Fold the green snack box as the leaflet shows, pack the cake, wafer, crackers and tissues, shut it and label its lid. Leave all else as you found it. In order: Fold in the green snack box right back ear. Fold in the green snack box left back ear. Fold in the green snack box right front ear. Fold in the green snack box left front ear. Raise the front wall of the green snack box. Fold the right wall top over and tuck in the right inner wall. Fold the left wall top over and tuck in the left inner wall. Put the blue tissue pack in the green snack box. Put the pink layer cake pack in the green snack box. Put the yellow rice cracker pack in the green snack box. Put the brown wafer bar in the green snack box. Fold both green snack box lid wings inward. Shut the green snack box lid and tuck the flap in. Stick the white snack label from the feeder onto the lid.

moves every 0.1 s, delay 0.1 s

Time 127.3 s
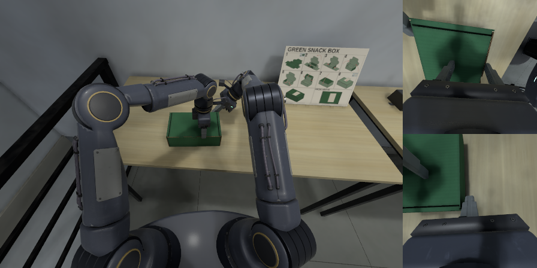C553 R515647395438579497496500600000e538573324 L500641359500600500505500400072e445561307 E495552

R537477513500501500500 L480469506500501497460
R533478507502502502540 L462477512500501495460
R525481507513507514500 L449485516500500494460
R517485510524513526500 L447491517500500494460
R518486512529521530500 L444494518500500494464
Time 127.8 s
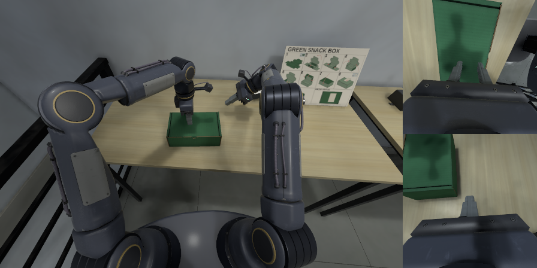C553 R531638401428568512505487599000e549572324 L483630365507600500504500400029e434558303 E495552

R520486513528527529500 L444494519500500494500
R522486513525532526500 L445495518500500494500
R526487512521536524500 L446495517501501494500
R528488511515538521500 L457496513501501496500
R529491509509538519500 L471497509500500497500
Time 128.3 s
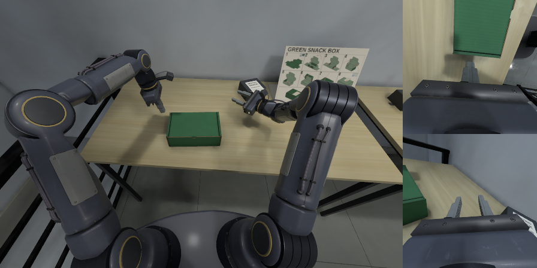C553 R544630409440507579573465559040e570564314 L451627376519598501503500400000e416562301 E495552

R531494508503539519500 L483498505
R531497508498538520500 L493499502
R531499506493537521500
R533502505487536523500
R531504503483532524500
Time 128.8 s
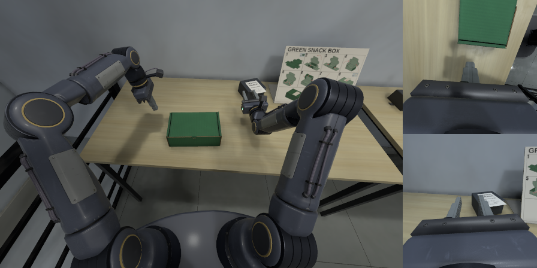C553 R562630413506505600600500494040e567561312 L447627378521598500503500400000e415564302 E495552

R528506502480526527500
R525507502480520530500
R523508502481514532500 L500499499
R518508502483508533500
R517507502486503533500
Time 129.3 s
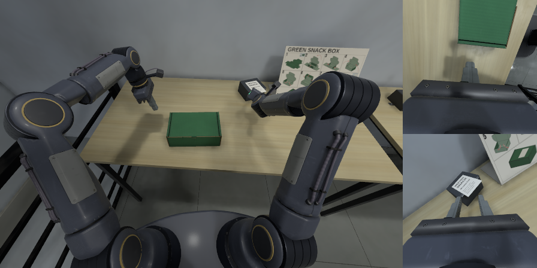C553 R576635414522550584578542455040e565554306 L447627378521598500503500400000e415564302 E495552

R513506502490499533500
R513505502494497533500e525511502
R513505502498495532500e537518503
R512504503502493531500e543523502
R511502503506493529500e543527502
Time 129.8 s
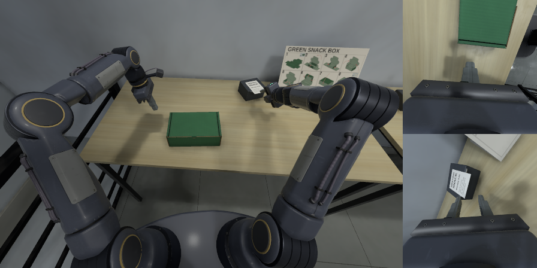C553 R582637416481559579545577454040e579560306 L447626378521598500503500400000e415563302 E495552

R511501503510494526500e540530502
R511500503512495524500
R511499503513496522500
R509498502512498518500
R505498500507499509500
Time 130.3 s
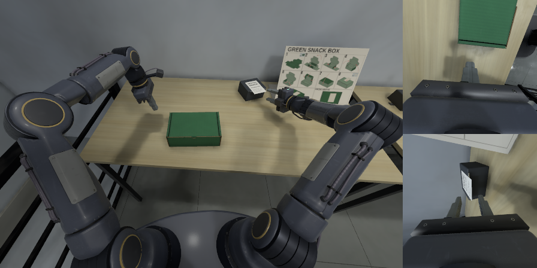C553 R588638418456530585512595473040e595574306 L447627378520598500503500400000e415564302 E495552

hold
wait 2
R499500499
hold
R499500499
hold
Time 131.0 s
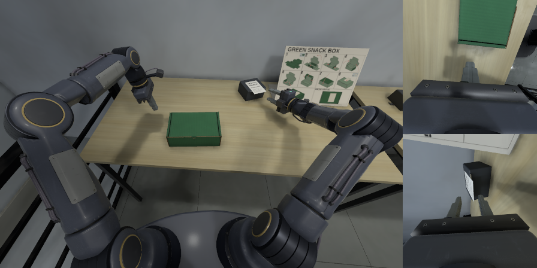C553 R589637419454524586508597477040e598578307 L447627378520598500503500400000e415564302 E495552

hold
R499499499
hold
R499499500500500501496
R496501505
R491503513500499500490
R489503517
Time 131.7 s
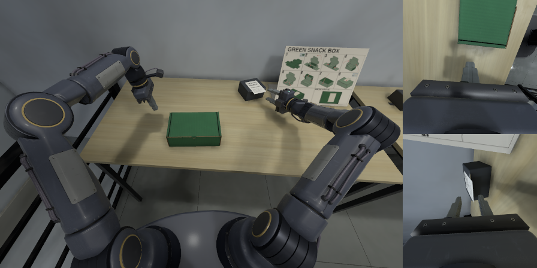C553 R587639421454524585507597477040e598579308 L447627378520598500503500400000e415564302 E495552

R489504518
R490504516
R490503515500500500470
R493502510
R495500506501500500500
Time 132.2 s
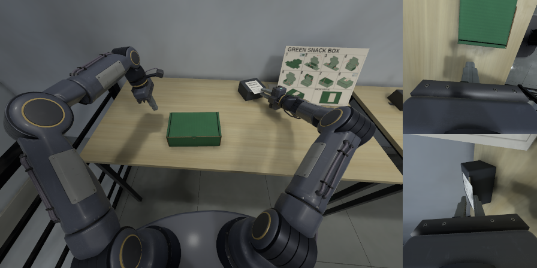C553 R583641430453524585508597476009e594585315 L447627378520598500503500400000e415564302 E495552

R498499502
R498499502
hold
hold
R498497502496500498500
R498494502490500496500
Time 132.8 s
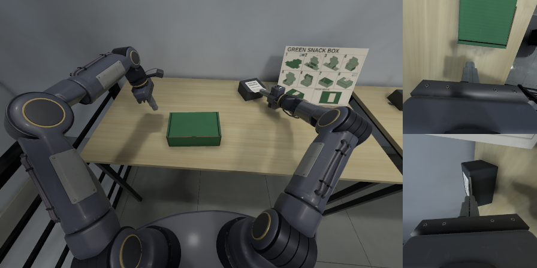C553 R582641431453527584509596474000e593585316 L447627378520598500503500400000e415564302 E495552

R498489501487500495500
R500484496486500495500
R502478492485500495500
R503473490485501495500
R503469489489501496500
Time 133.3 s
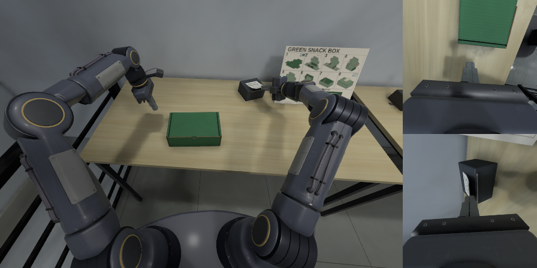C553 R582632429457552574517585450000e582574316 L447627378520598500503500400000e415563302 E495552

R503466489494500498500
R503466491
R501471493
R500481496
hold
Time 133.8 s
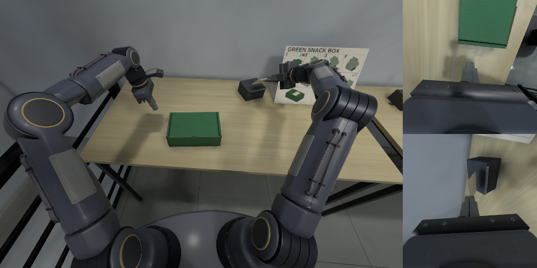C553 R584616425458556571518582446000e579567312 L447627378521598500503500400000e415564302 E495552

hold
hold
hold
hold
R499498499
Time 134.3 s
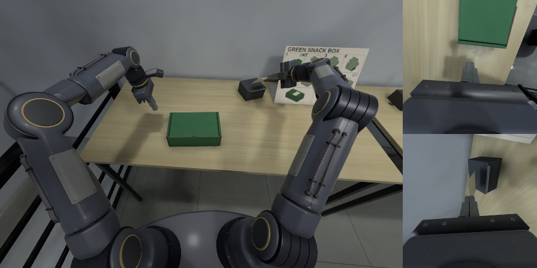C553 R584616425458556571518582446000e579567312 L447627378521598500503500400000e415564302 E495552

hold
R500498499
hold
hold
hold
R493499493 L499500499
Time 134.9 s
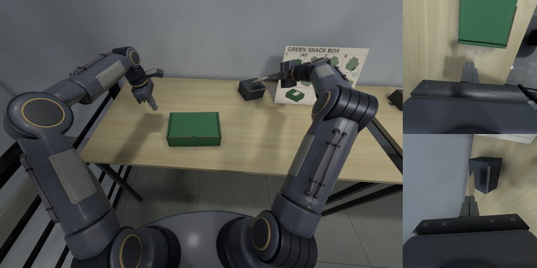C553 R584616425458556571518582446000e579567312 L447627378521598500503500400000e415564302 E495552

R484499487500501500500
R472498479500503500500
R461499471500504500500
R455499466500504500500
R454499465500504499500
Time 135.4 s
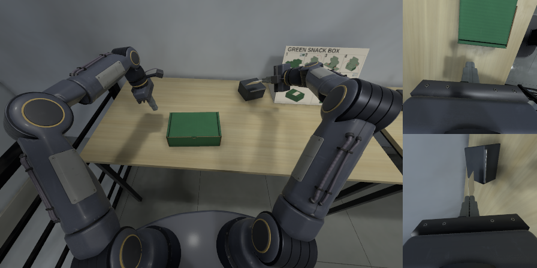C553 R570616415461556573515582445000e574553299 L447627378521598500503500400000e415564302 E495552

R452500463499505500500
R452500463499505500500
R452500464500504500500
R452500464500504500500
R453500464500504500500
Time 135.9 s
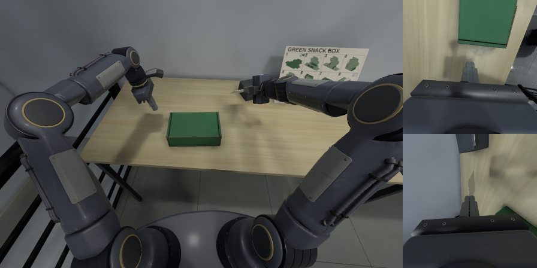C553 R544616396468556576511582444000e570542283 L447627378521598500503500400000e415564302 E495552

R453500464500504500500
R454500464499504500500
R454500465499504500500
R451500464500504500500
R454501464500505500500
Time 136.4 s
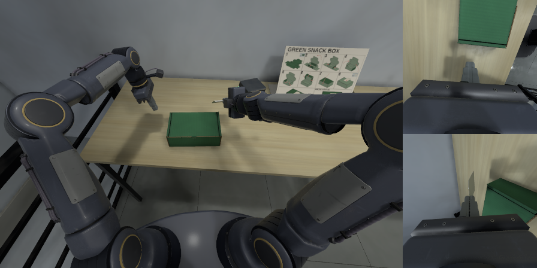C553 R521616378473557578507582443000e563538274 L447627378521598500503500400000e415564302 E495552

R455500465500504500500
R459500468500503500500
R469500476500503500500
R481500485
R491500493
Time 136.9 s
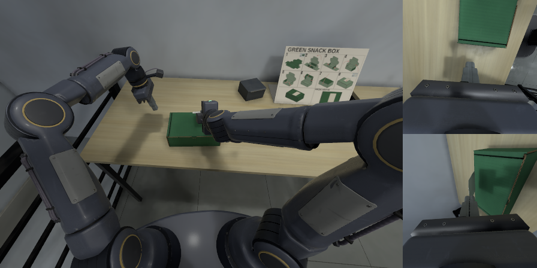C553 R498617361480556580502582443000e555536272 L447627378521598500503500400000e415564302 E495552

hold
R500499499
hold
hold
hold
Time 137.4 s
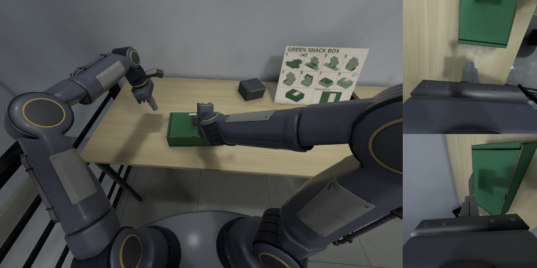C553 R496617360480557580502582443000e555536272 L447627378521598500503500400000e415564302 E495552

R501499500
L501499499
hold
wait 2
R500508499500501500500 L511500499
R500517499 L523501500
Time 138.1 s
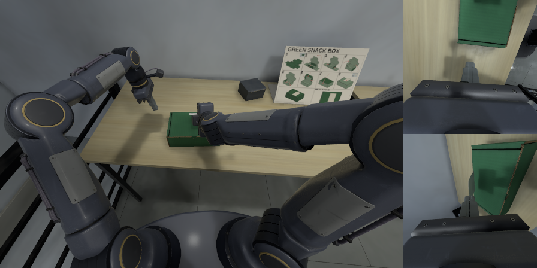C553 R496618360480557580502582443000e554536273 L449627378521598500503500400000e416564303 E495552

R501522499 L535503501
R500524499 L543503501
R500523499 L546503500
R500521499 L547503500
R501518499 L547504501
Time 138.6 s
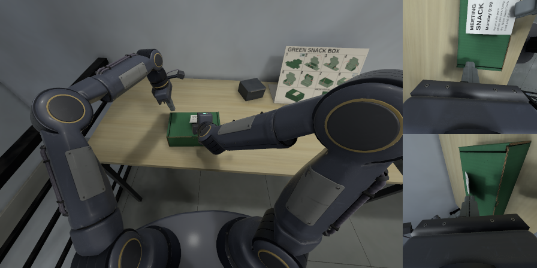C553 R496631360481557580501582443000e547538281 L471629379520598500503499400000e426565308 E495552

R501516499 L546504501501501499500
R500512499 L546505501e524511513
R500509499 L542508501500500500500
R500506499 L530517500
R500503499 L516523499
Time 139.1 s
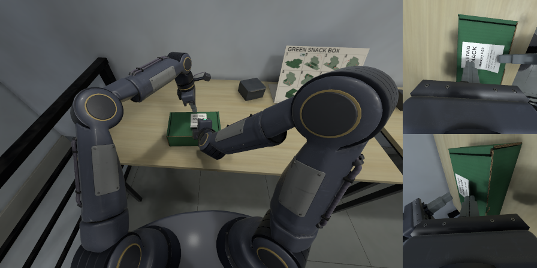C553 R496637360481557580501582443000e544540286 L493632380521598500502500400000e437568313 E495552

R500502499 L505520499
L501514499
L500510499
R500501499499500500522 L500507499
L500504500
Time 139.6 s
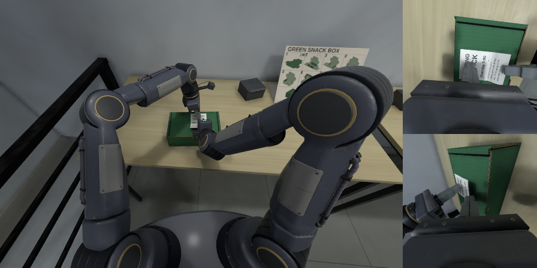C553 R496638360480556580501582443000e544540287 L495641380521598500503500400000e439571316 E495552

hold
hold
hold
hold
hold
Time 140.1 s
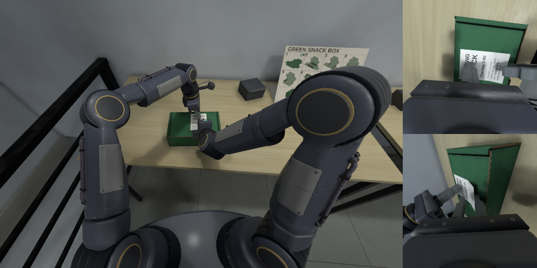C553 R496638360480557580501582442022e544540287 L495641380521598500503500400000e439572316 E495552

hold
R501498498
R502495494
R503492488 L500503499
R505486480 L500497499
